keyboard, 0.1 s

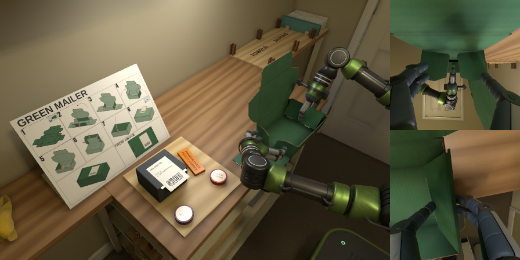R 463 673 835, 3 99 12, 72 -11 69, 33, tips 0 -45 145, 12 5 146, -12 6 145. L 266 659 650, 64 40 65, -68 -9 73, 98, tips 0 58 145, 12 -58 146, -12 -57 147. Base. Camera 720, 1 68 73, 100 -1 0

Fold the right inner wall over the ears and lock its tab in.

R> x15 thumb 0 2 0 index 0 -1 -1 middle 0 -2 -1
